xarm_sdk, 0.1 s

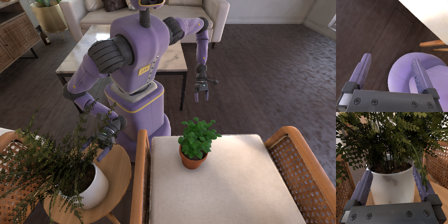R 221 -372 550, 37 -91 16, -93 -37 5, 68. L 297 255 432, 45 -40 -80, -35 -90 25, 68. Camera 589 -391 1048, -44 52 -73, 75 67 2
right.set_servo_cartesian([221.2, -371.9, 549.6, 17.2, -80.2, 94.7])
right.set_gripper_position(850)
left.set_servo_cartesian([297.2, 254.9, 432.1, 162.7, -33.0, -11.5])
left.set_gripper_position(850)

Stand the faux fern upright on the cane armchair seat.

right.set_servo_cartesian([235.3, -382.3, 550.7, 10.2, -77.6, 99.1])
left.set_servo_cartesian([297.3, 254.9, 432.0, 162.7, -33.0, -11.6])
